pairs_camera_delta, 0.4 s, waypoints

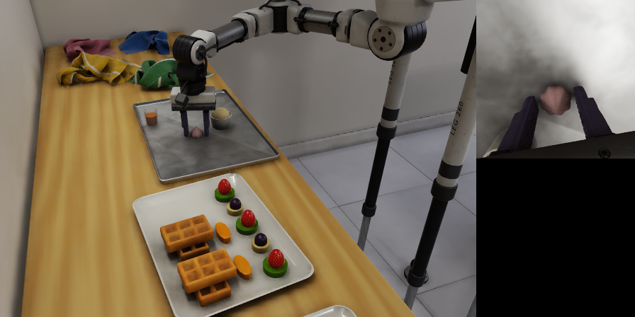R -112 -73 1144, 2 83 55, -100 2 0, 43. Base. Camera 583, -2 -84 -55

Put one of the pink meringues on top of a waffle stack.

position x=+0 y=+0 z=+0 grip=-7 | base forward=+0 left=+0 turn_left=+0.0
